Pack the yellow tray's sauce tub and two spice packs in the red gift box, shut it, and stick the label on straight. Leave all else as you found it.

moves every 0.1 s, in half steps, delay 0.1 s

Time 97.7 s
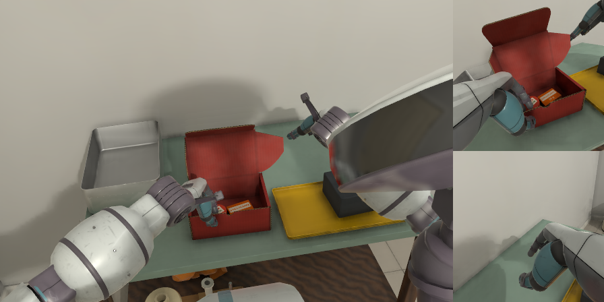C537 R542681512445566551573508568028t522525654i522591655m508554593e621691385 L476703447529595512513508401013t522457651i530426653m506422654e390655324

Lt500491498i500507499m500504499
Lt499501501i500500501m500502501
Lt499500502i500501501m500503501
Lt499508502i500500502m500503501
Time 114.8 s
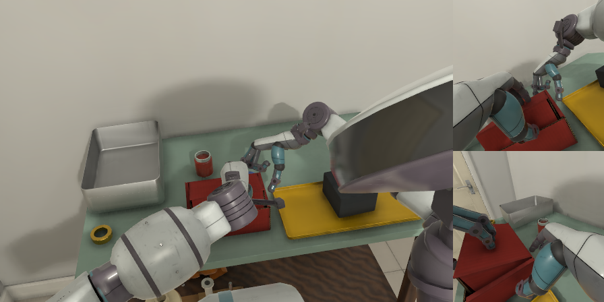C537 R508703485463579451421500561053t522507653i521608654m509554593e609672402 L496693454502591541512541409060t522481653i530402655m506399654e404666340

R509478523 L506526471502494512500i500499500m500498500
R516464534 L503540478501498506500t500505500i500498500m500496500
R521454539500502500500t500501500i500498500 L502544486i500498500m500497500
R534448535494508497500t500504500i500494500 L499540492m500499500
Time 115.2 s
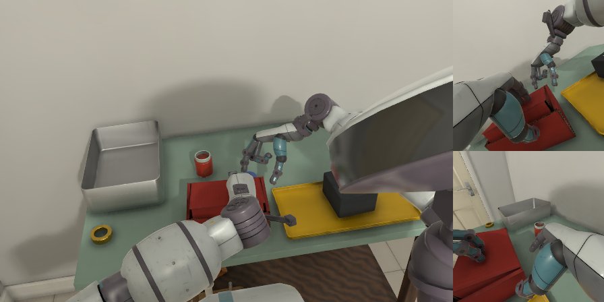C537 R510698490463579451421500561053t522507653i521608654m509554593e608669404 L497698449494590544512544411067t522484653i530398655m506396654e405669339

R545448528489516494500t500508500i500491500 L501528496t500501500m500501500
R552456515483522492500t500510500i500489500 L500516498i500501500
R554466503479528491500t499511500i500489500e557490496 L502506500m500502500e500496502
R553472495477530491500t500510500i501489500 Li500502500
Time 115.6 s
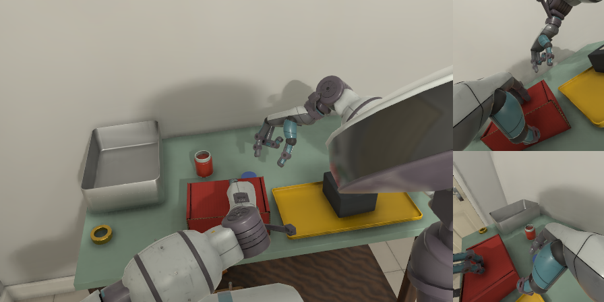C537 R519688495460576449429509570040t522516653i521597654m509554593e612663407 L497703448494590544511544411070t521486653i530397655m506394654e406672337

R553474495477530491500t500509500i501489500 L500500502i500503500m500503500
R553474495477528491500t500509500i500495500 L500486500
R553474495477528489500t500508500i500496500 L500468500i500503500
R553476495477528489500t500502499i500496499 L500444500i500500499
